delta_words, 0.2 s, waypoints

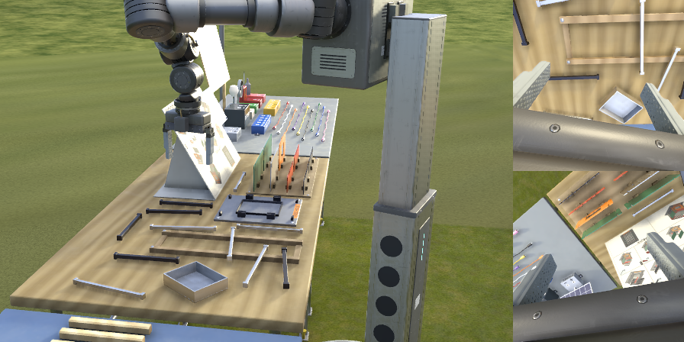R 136 193 2241, 0 100 0, -50 0 -87, 110. L -173 462 1559, 0 100 0, 92 0 -40, 110. Base. Camera 708, 0 31 95, 100 -1 0

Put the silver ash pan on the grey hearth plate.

R right 0 L left 4 down 28 near 34 ccw 10
